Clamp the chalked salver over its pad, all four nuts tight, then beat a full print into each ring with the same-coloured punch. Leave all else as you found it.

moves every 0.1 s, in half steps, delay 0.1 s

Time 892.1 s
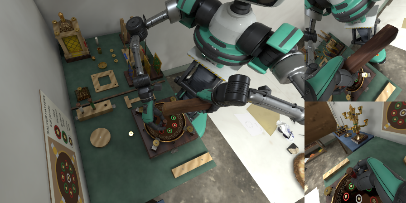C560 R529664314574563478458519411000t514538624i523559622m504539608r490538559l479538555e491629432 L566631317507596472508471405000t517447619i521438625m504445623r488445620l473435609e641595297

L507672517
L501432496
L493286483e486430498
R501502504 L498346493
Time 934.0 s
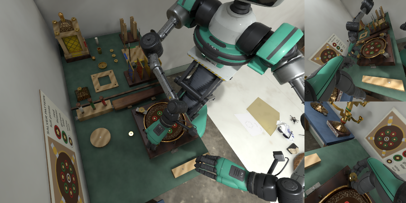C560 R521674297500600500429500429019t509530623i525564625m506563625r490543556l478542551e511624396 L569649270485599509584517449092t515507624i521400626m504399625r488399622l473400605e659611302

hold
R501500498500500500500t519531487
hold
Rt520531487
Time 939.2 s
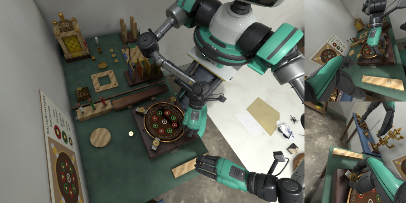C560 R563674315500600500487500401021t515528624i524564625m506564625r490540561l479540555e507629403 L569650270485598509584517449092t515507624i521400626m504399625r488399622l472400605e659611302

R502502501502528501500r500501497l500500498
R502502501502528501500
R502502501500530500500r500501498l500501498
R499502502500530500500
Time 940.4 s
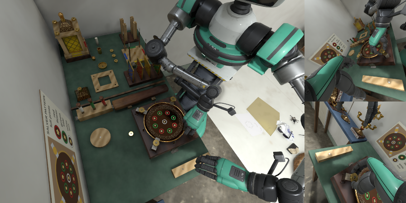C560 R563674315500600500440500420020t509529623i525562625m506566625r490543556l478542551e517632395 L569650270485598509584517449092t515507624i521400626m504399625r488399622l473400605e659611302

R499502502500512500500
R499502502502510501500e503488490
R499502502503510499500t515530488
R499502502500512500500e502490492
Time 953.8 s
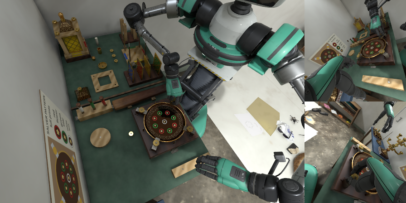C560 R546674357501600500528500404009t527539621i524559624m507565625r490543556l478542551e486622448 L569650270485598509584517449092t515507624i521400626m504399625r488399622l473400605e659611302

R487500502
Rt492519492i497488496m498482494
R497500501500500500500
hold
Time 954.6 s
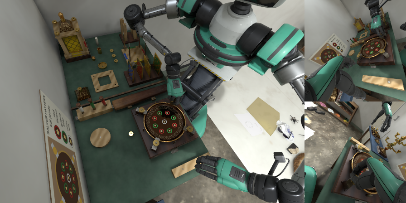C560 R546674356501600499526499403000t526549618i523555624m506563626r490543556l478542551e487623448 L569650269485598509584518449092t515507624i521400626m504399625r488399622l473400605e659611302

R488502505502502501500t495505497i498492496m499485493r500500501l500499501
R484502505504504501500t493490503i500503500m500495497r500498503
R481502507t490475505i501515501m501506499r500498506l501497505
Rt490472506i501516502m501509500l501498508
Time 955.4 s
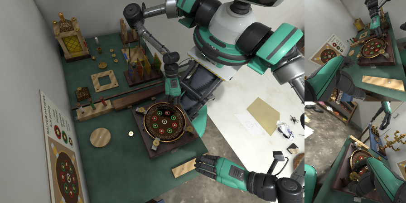C560 R544674357501600500524500403041t515517624i524573626m507572625r490541563l478539559e486622449 L568650270485599509584517449092t515507624i521400626m504399625r488399622l473400605e659611302

Rt502505501r500500502
Rt502507500i500499499m499501500r500500502
R500500500500482500500i500499500r500500502
R498500499500452500500m499501501
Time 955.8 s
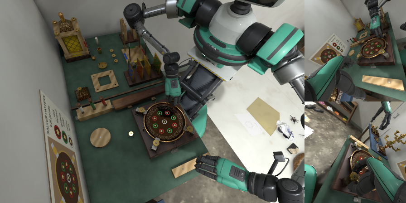C560 R544674357500600501525500403038t515520624i523572625m506572625r490540565l479539559e486622449 L569650270485598509584517449092t515507624i521400626m504399625r488399622l473400605e659611302

R498498499500432500500m500501501
R501498498499426497500
R501498498499442497500
hold
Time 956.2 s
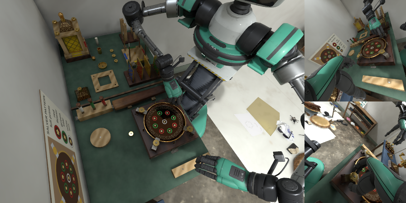C560 R544674357500600500565500424036t515521624i523572626m506572625r490540566l479539559e485619447 L569650270485598509584517449092t515507624i521400626m504399625r488399622l473400605e659611302

R500498500500492500500
hold
Rm500499500
Ri500498500
Rt500505501i500492500m500493500
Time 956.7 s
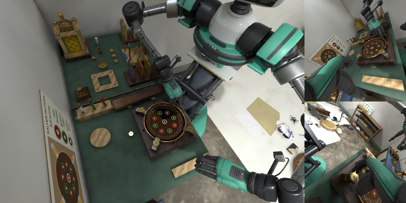C560 R544674357500600500570500429036t515521624i523572626m506573626r490540566l479539559e485618446 L569650270485598509584517449092t515507624i521400626m504399625r488399622l473400605e659611302

R500502500500502500500t500511501i500487500m500488500
Rt500511500i500491499m500487499
Rt500501499i500497499m500500499
R497502501t501509496i499494497m500498497r500500499l500500499
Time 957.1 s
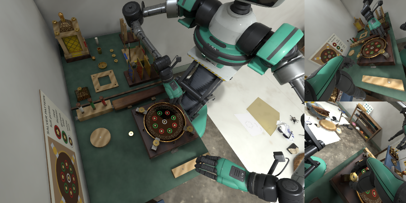C560 R544674356500600500570500428023t514527625i524565626m506565626r490540566l479539559e485619446 L569650270485598509584517449092t515507624i521400626m504399625r488399622l473400605e659611302

Rt503521492i498489496m500492495r500500497l500500497
Rt504529489i497484494m500487494l501500497
Rt502519494i498488496m500491497r500500497
R499498502500508500500t502517495r500500497l501501498
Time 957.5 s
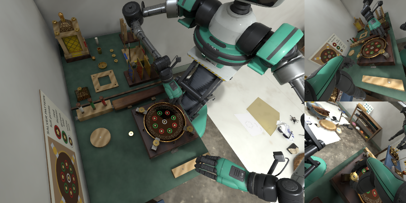C560 R544675357500600500570500428021t515529623i524566625m506565624r490540563l479539557e485619446 L569650270485598509584517449092t515507624i521400626m504399625r488399622l473400605e659611302

R499498502500518500500t502519494i498487496l501501498
R499500502500526500500m499491496r500500497l500500498
R499500502499530502500t504523492i497486496m499489496r500501497l500500498
R499500502499532502500t505526491i497484495m499487495l500500498e500498506
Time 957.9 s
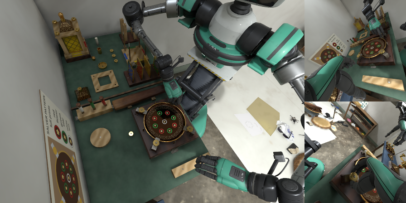C560 R544675357501600500560500420021t513529623i525565625m506566625r490540560l479540554e485619447 L569650270485598509584517449092t515507624i521400626m504399625r488399622l472400605e659611302

R499500502500532500500t507526490r500501497l500501498
R497500501502530501500m500486494l500501498
R496500501502530501500t510526490r500501498
R496500501499532502500
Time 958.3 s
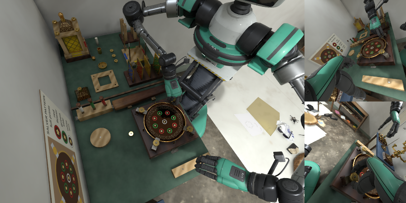C560 R544675357501600500542500409021t509530623i525564625m506566625r490541557l478541552e485619449 L569650270485598509584517449092t515507624i521400626m504399625r488399622l473400605e659611302

R496500501499532502500t512526490r500501499l500501499
R499500502500524500500
R501498503502512501500t513525490i496483494r499501499
hold
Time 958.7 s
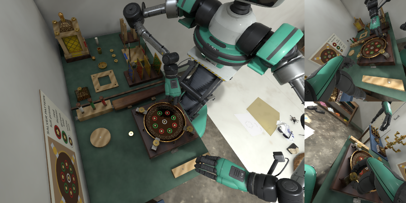C560 R544675357501600500525500403020t509530623i525565626m506565624r490542556l478542551e486622449 L569650270485598509584517449092t515507624i521400626m504399625r488399622l473400605e659611302

hold
R501498503500502500500t510518494i497488496m500491497
Rt503506499i499496499m500497499
Rt500499500i500501500m500501500
Rt500499500i500501500m500501500
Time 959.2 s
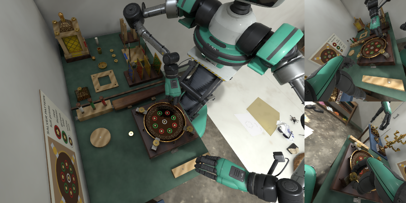C560 R544675357500600500524500403021t509530623i524566626m506565625r489543556l478542551e486622449 L569650270485598509584517449092t515507624i521400626m504399625r488399622l472400605e659611302

Rt501498500i500502500m500501500
Rt501498500i500502500m500502500
Rt502493501i500506500m500506500r500499502l500499501
Rt504488501i499512499m500514500r501499504l500499503
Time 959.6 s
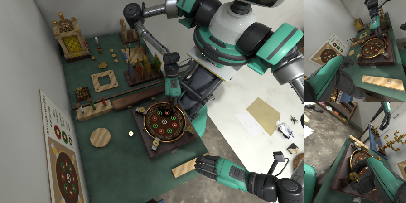C560 R544674357500600500524500403026t509528623i525568626m506568625r489543556l478542551e486622449 L569650270485598509584517449092t515507624i521400626m504399625r488399622l473400605e659611302

R500500500t504484501i499515499m500518500r501498507l501497504
Rt504482501i499516500m500518501r500499506l501498505
Rm500515500r500499503l500499502
Rm500506500r500500502l500500502
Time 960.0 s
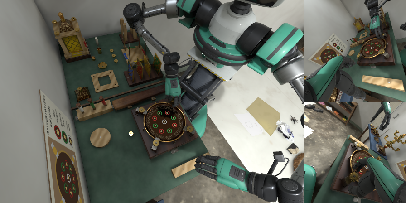C560 R544675357500600500524500403058t513512624i524584625m506585625r490541562l478539555e486622449 L569650270485598509584517449092t515507624i521400626m504399625r488399622l473400605e659611302

Rm500500499r500500502l500500502
Rm500497500
Rr500500502
Rl501500502
R500496500
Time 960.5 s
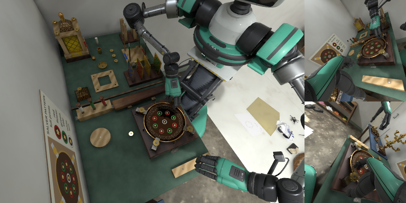C560 R544675357500600500524500403070t515504625i524589626m506590625r490541565l478539558e486622449 L569650270485598509584517449092t515507624i521400626m504399625r488399622l473400605e659611302

R500484500r500500501
R493472502501502498500
R465464504501510492500
R436462509503520484500
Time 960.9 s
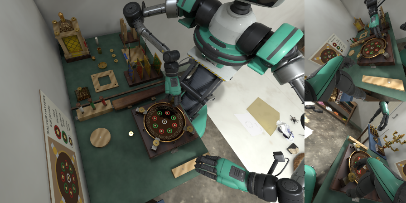C560 R543671357501600501523500403070t515504625i524589626m506590625r490541566l479539559e486621449 L569650270485598509584517449092t515507624i521400626m504399625r488399622l472400605e659611302

R408468513503528478500
R396476517502534473500
R390480517501536471500
R390482517498536472500
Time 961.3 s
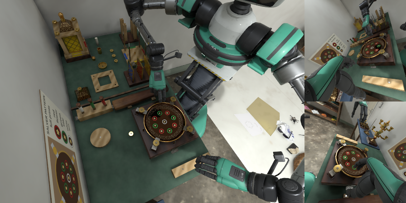C560 R525665360518598500502500400070t515504625i524589626m506590625r490541566l479539559e486615462 L569650270485598509584517449092t515507624i521400626m504399625r488399622l472400605e659611302

R391482518498534472500
R393482519496534473500
R398478516495534475500e511478537
R409478515495530477500
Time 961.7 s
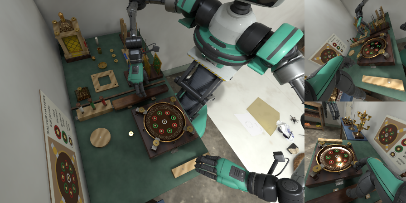C560 R503661362536593492478500402070t515504625i524589626m506590625r490541566l479539559e488611474 L569650270485598509584517449092t515507624i521400626m504399625r488399622l473400605e659611302

R434480510495522484500
R460488508497514491500
R482494503499506496500
hold
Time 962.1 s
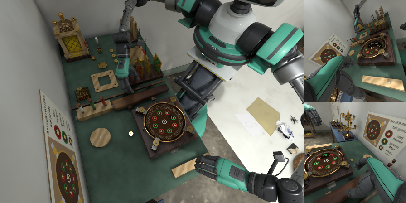C560 R491657364544588483464500407070t515504625i524589626m506590625r490541566l479539559e490608478 L569650270485598509584517449092t515507624i521400626m504399625r488399622l473400605e659611302

R500500500
hold
hold
hold
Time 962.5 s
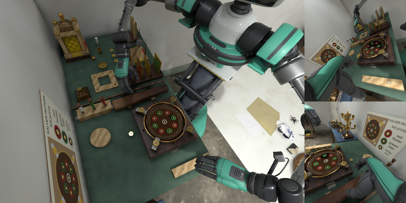C560 R491657364544588484464501407070t515504625i524589626m506590625r490541566l479539559e490608478 L569650270485598509584517449092t515507624i521400626m504399625r488399622l473400605e659611302

hold
hold
hold
hold
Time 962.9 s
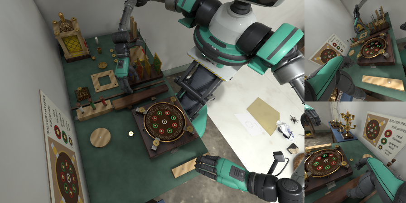C560 R491657364544588484464501407070t515504625i524589626m506590625r490541566l479539559e490608478 L569650270485598509584517449092t515507624i521400626m504399625r488399622l473400605e659611302

done
